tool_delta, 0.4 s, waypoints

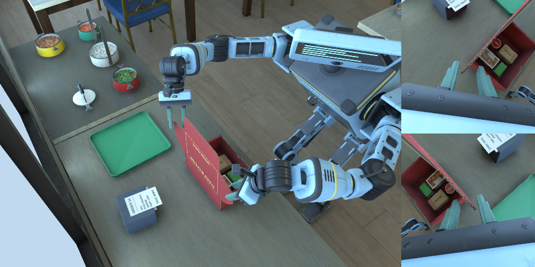R -107 966 830, 3 83 -56, -100 1 -4, 35. L 77 960 550, -51 82 26, 45 0 89, 35. Base. Camera 1175, -2 78 63, 100 2 0

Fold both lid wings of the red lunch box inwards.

R497491513499500500478 L497509513499501500476 B500500500
